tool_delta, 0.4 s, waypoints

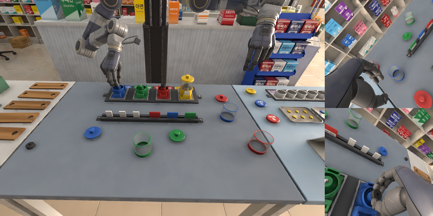R -207 368 629, 1 100 0, -24 0 -97, 17, tips 15 32 124, 24 63 124, 6 64 124, -11 43 56, -22 42 51. L 336 242 558, 0 100 0, 36 0 93, 29, tips 15 -25 125, 23 -69 126, 6 -69 125, -10 -40 66, -21 -39 60. Base. Camera 445, 1 64 77, 100 -2 0

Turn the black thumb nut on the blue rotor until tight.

R500500499500499500500t499499500i500501500m500501500r500500500l501500500 L500500500t500500500i500500500m500500500r500500499l500500500 B500500500
